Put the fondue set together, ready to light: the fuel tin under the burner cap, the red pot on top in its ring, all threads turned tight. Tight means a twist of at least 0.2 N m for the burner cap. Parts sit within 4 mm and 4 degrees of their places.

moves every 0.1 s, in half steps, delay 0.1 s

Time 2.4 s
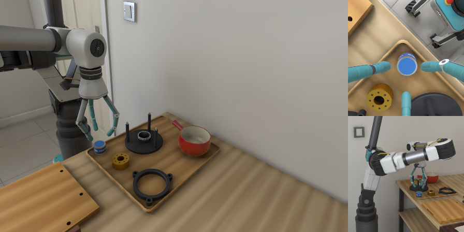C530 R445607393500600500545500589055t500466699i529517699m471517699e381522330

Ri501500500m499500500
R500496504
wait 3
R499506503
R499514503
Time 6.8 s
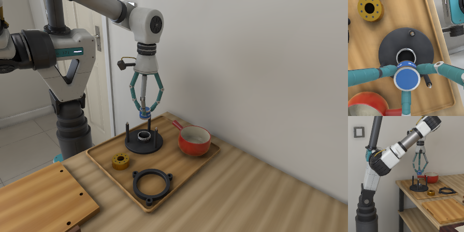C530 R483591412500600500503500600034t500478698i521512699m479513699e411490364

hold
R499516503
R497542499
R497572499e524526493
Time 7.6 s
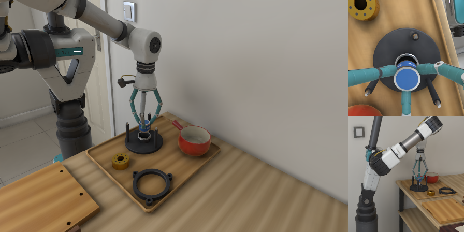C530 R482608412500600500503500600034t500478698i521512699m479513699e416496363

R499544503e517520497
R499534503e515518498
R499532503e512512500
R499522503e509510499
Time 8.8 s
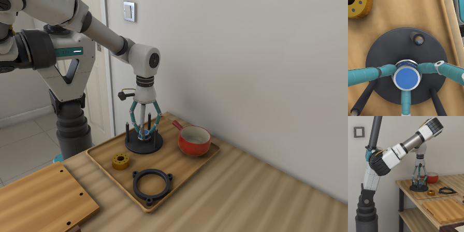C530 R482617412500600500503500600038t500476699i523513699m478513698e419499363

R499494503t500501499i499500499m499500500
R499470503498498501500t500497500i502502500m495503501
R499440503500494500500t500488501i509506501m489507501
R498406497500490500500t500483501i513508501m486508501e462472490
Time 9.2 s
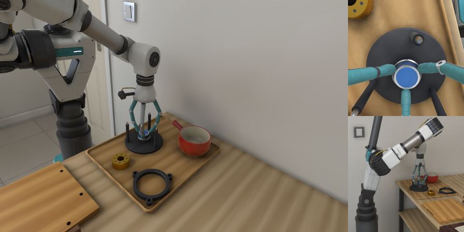C530 R482613412500600500502500600049t500470699i527516699m473516699e418498363

R493386488500486500500i510505500m491505500e450468486
R478394460498484501500e434472472
R464418433498484501500e422488451
R452466405500484500500t500499500e417508436
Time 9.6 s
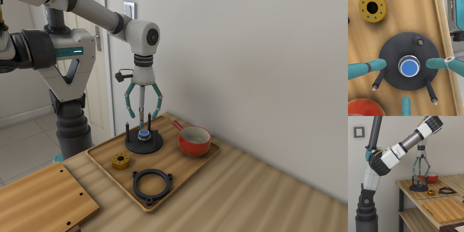C530 R481597408501600500494500600071t500458699i536521699m464521699e411493361

R445508393501484502500e419526427
R443544390501484502500e427538429
R447560397498486501500
R458568418498486501500
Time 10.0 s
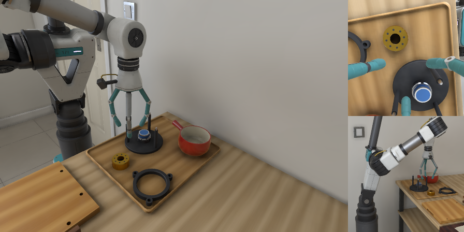C530 R472599390500600501485499599071t500458699i537521699m464521699e397495349

R470568446498488501500
R485548472
R494526490
hold
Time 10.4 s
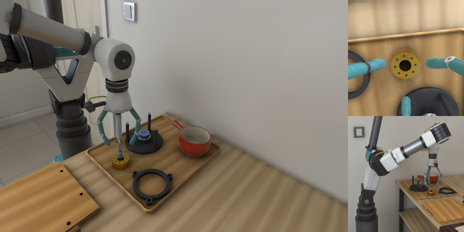C530 R467609380500600500479500598072t500458699i537521699m464521699e391503341

hold
hold
R500530504e511514496
R500560504e521526492
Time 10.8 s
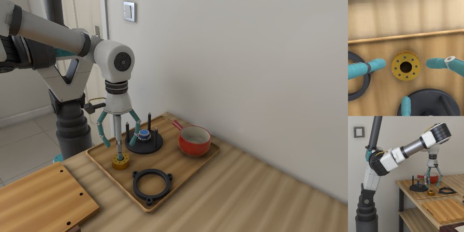C530 R467610379500600500479500598072t500458699i537521699m464521699e391503341

R499576503e527534491
R501566502t500503500i498499500m502499500e520530490
R499542503t500508500i493496500m507496500
R499520503t500512500i490494500m510494500
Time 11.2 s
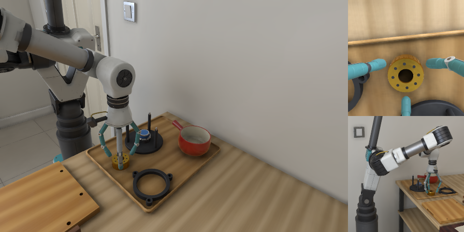C530 R467622380500600500479500598065t500462699i534519699m466520699e395508340

Rt500510500i490495500m509494500
Rt500506498i492496498m508495498
Rt500516495i478488493m521488493
Rt500527491i465480486m535480486
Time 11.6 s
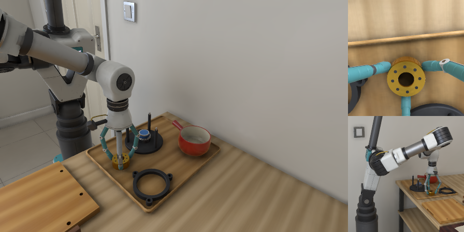C530 R467623380500600500479500598052t500468699i528517699m472516699e395508340

Rt500529491i464479486m537480486
Rt500527492
Ri464478486m536479486
hold
R500484504500498500500
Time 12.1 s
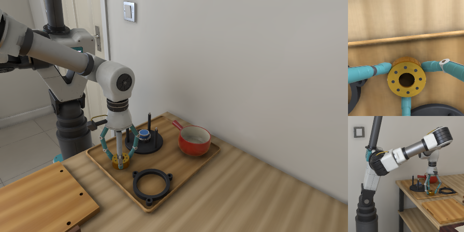C530 R467623380500600500479500598051t500469698i528516699m472516699e395508340

R503456510500492500500
R512426523500486500500
R522404545500480500500e507462526
R535402570498476501500e528458539
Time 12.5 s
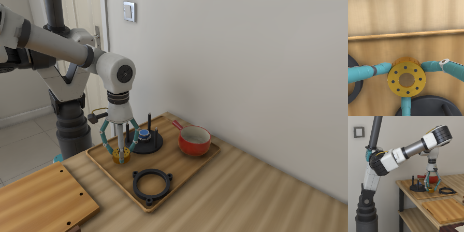C530 R468616381500600500474500597051t500469698i528516699m472516699e394506341

R544414593498474501500e549464547
R552428606500472500500e563474551
R556442613500472500500e574482556
R553450608500476500500e570488554
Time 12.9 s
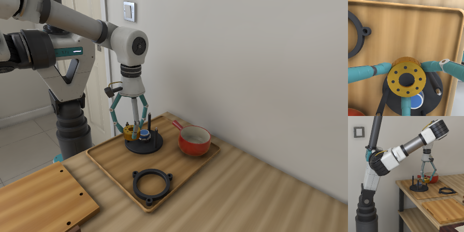C530 R475602396500600500459500591051t500469698i528516699m472516699e401499349

R547460598500478500500i464479486m537480486e561494547
R533470571500484500500e542496535
R519482542
hold
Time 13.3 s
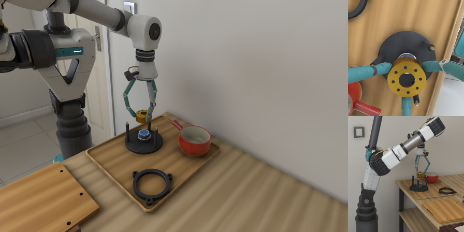C530 R483595412500600499448501586051t500470698i528516699m473517699e413497359

R500496504502500499500
hold
hold
hold
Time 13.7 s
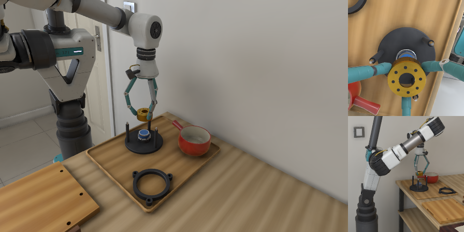C530 R483595412500600500448500585051t500470698i528516699m473517699e413497359

hold
R501526502
R501556502e519526493
R501584502e529536494
R501590502e531536498
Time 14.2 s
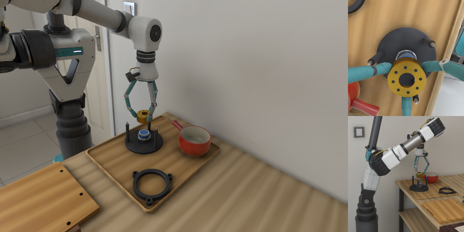C530 R483600412500600500448500586051t500470698i528516699m473517699e415500358

R499578503e525534494
R499558503e520526498
R499540503
R500526504t500525493i463479485m537480485
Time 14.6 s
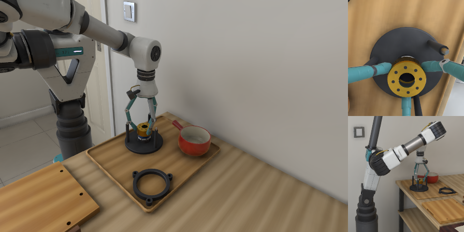C530 R483613412500600500448500586051t500470698i528516699m473517699e419504358

R499514503
R499506503
hold
hold
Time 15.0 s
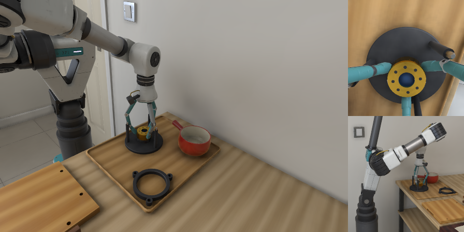C530 R483616412500600500448500586051t500469698i529516699m473516699e419505358

R501502502500542500500
R499502503500584500500e500476519
R499502503500616500500i462481486
R498502501500626500500e500456539
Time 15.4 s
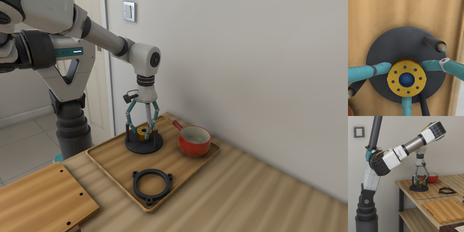C530 R483616412500600500473500596051t500469698i529515699m473517698e419504359

R497502502500628500500
R498502504499630498500e501452548
R498502504497630499500e502454550
R498502504498624501500t500519496i470486491m527484491e503454555
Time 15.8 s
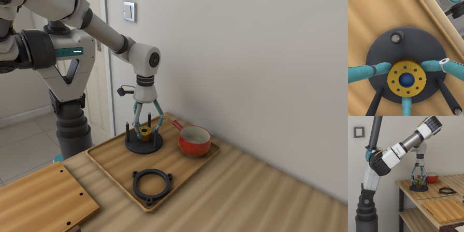C530 R483616412500600500554500584051t500469698i529516699m473517698e419494368

R498500504500588500500t500507499i490495498m510495498
R498500504500548500500t500499500i501500500m500501500
Rt500499500m500501500
Rt500498500i502500500m499500500
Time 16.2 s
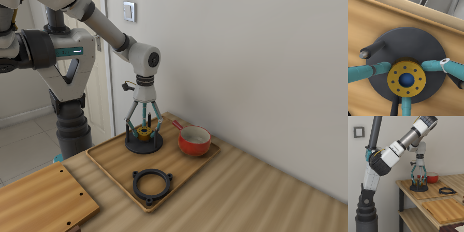C530 R482616412500600500581500558055t500467698i530517699m471518699e419490373

R499498503t500498500i502501500m499500500
R499494503500498500500t500498500
R502474503500484500500
R503456505500466500500
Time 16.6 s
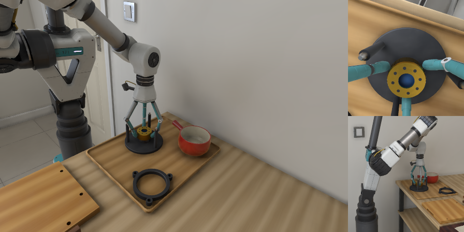C530 R482616412500600500581500558059t500465698i532517699m470518699e419490373

R502458503500446500500m500501500e486512469
R500474504500432500500t500501502i498500501m501499501e494522466
R501490502500420500500t500506502i493497501m506496501e501530467
R499498503498414501500t500511500i490495500m509493500
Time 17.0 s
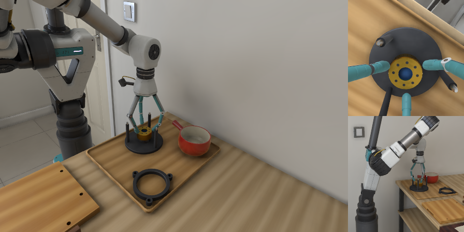C530 R483610413500600500559500581057t500465700i531518699m470518699e416491369

R501498502498412501500t500513500i489494500m510493500
R499498503500410500500t500506500i496497500m505497500e504540465
R499498503500410500500t500503500i496498500m504498500
R499500503500410500500t500504499i495497499m505497499
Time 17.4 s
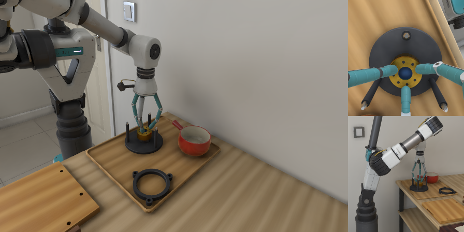C530 R483610412500600500504500600032t500478700i520511699m481511700e417498362

R499500503500410500500t500510497i488493496m512493496e503538470
R501498502500408500500t500502500i498499500m502499500
R501498502498398501500t500496501i504502501m496503501e503536475
R500498504498388501500i506503502m494504502
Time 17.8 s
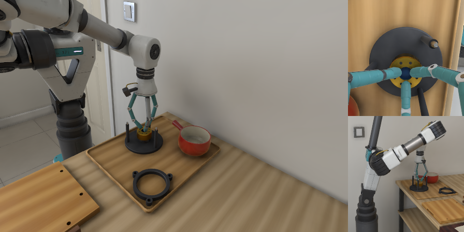C530 R483610412500600500459500591019t500484699i514508698m487507698e417503358

R501500502498382501500e507542477
R499500503500378500500
R501500502500378500500e502538476
R501496502500378500500
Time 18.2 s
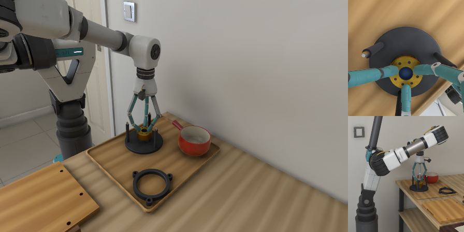C530 R482610412500600500410500544027t500480699i518510699m483510699e418509354

R500496504498378501500e504534484
R500498504498378501500
R499500503499378503500e504538484
R499500503501384502500
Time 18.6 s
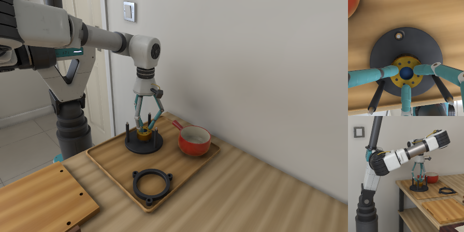C530 R483610413500600499403500474028t500480699i518510699m483510699e419515351

R501508502500416500500
R499516503e502522492
R499516503500484500500e503512498
Re502506499
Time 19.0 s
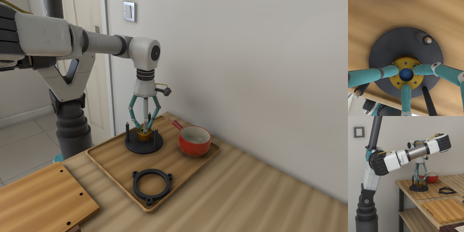C530 R483611412500600500425500434027t500480699i518510699m483510699e419521349

hold
hold
R499508503500544500500t500499501i500500501m499500501
R497508502500588500500e496482505
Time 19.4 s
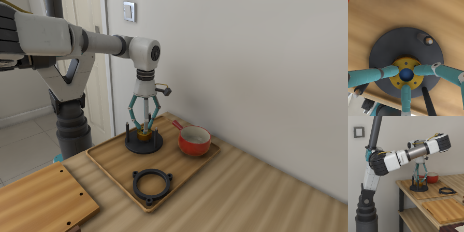C530 R483611412500600500422500437027t500480699i518510699m483510699e419521349

R497510502500622500500e496474509
R497510502500634500500e498466515
R497510502500636500500e497468514
R498510501500638500500m498501501
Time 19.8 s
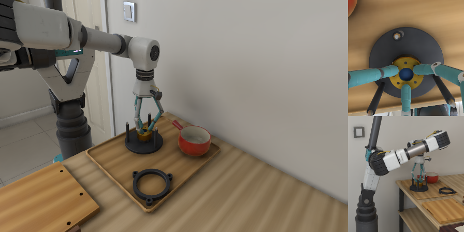C530 R482611412501600500400501504027t500480700i518509699m483510699e419515351

R498510501501638502500e500468519
R498510501501638502500i500502501e502466522
R497510502501638502500e500464523
R497510502500636500500m498501501e499462526
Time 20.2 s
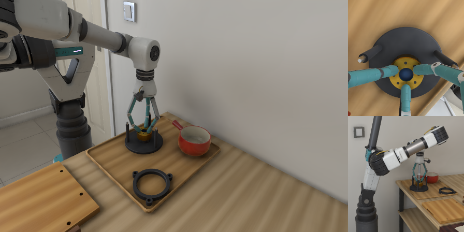C530 R483611412501600500433500574027t500480700i518509699m483510699e418508355

R497510502500636500500i500502501m498501502e501462529
R497510502500636500500e500460531
R497510502501638502500e500458535
R497510502501638502500i500503501m497502501e500456539
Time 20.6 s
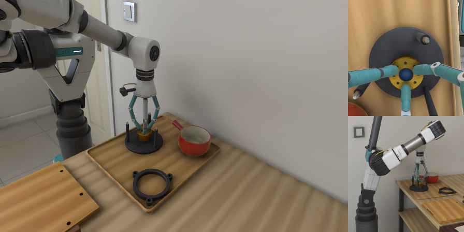C530 R483611412501600500494500600027t500480700i518509699m483510700e418503358

R498512504501638502500e502458543
R498512504500638500500t500499500e504456549
R498510504500638500500e503456552
R498510504500638500500m498502502e504456556
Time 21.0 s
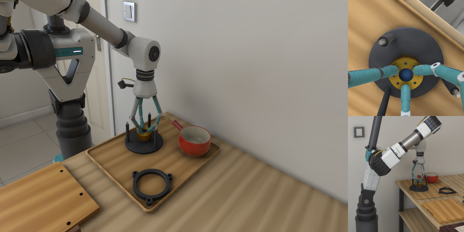C530 R482612412501600500574500568027t500480699i517510699m482510699e417492368

R497510502500638500500i501503502e505456562
R497510502500636500500m498502502e505458567
R498512501500636500500i502504502e507472550
R498512501500638500500e506492522
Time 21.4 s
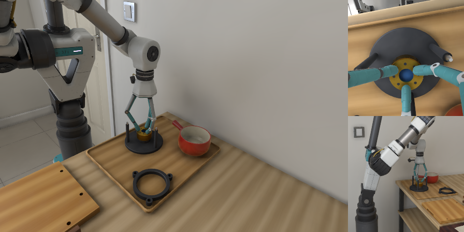C530 R482611412501600500600499506028t500479699i517510700m482511700e417486376

R498512501501638502500m498501501e508504505
R498512501501638502500e508504505
R498512501501638502500e508506502
R498512501500638500500i503504501m498500501e507504503
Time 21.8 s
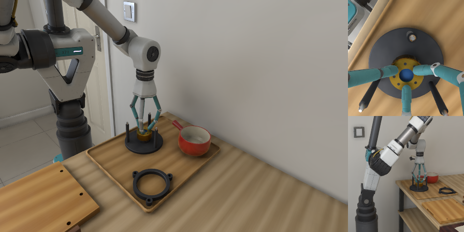C530 R483612413501600500568500426028t500479699i517510700m482511700e417484380

R497512499500638500500e506506499
R497512499500638500500i503504501e507494519
R496512500501638502500e508490528
R497510502498636501500e508484540
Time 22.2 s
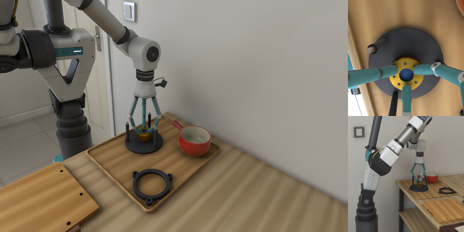C530 R483612412501600500496500400029t500479699i518510699m483511699e417483382

R497512502498634501500t500501501m497499502e508480551
R496510500498626501500m496498502e510474578
R496504500e505476570
R497498502500526500500t500501500i501503501e501492521
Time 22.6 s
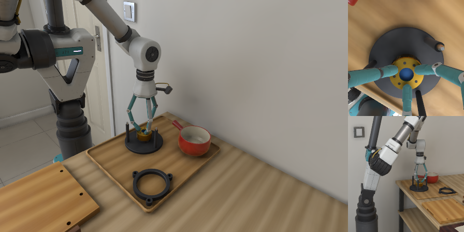C530 R483612412500600500433500426030t500479700i519512700m484511700e417478392

R497496502500458500500m495498501e498518454
R498496501501410502500
R498496501500380500500i500499500
R500496500500368500500i499497499m501501499e501550413
